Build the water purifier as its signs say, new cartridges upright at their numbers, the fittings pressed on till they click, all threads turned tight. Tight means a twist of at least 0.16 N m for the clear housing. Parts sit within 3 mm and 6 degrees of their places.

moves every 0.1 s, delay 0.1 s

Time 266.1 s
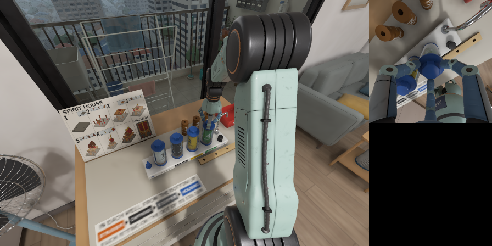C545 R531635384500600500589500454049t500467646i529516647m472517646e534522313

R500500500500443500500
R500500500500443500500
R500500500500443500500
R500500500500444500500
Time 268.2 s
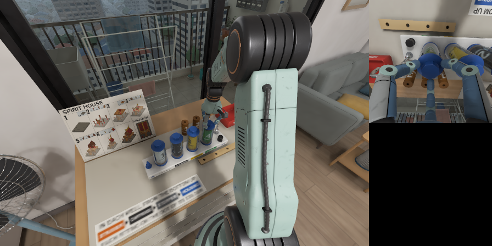C545 R531635384500600500400500498049t500468646i529516647m472517647e534523313

Rt500503500i498499499m501499499
Rt500507498i491495497m509494497
Rt500513494i483490492m517490492
Rt500521490i474485485m526485486
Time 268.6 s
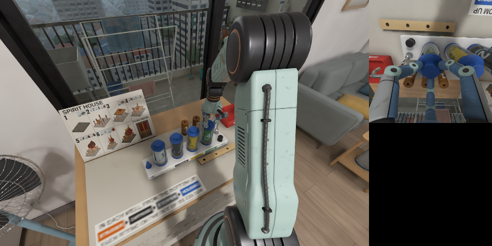C545 R531635384500600500400500498035t500474646i522513646m478513646e534523313

R500500500500503500500
R500500500500520500500
R500500500500539500500i475486486
R500500500500548500500
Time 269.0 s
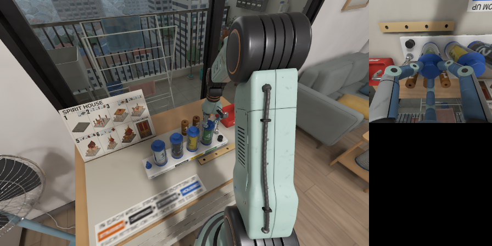C545 R531635384500600500401500511032t500475646i521512646m479512645e534523313

R500500500500550500500
R500500500500550500500
R500500500500550500500
R500500500500549501500
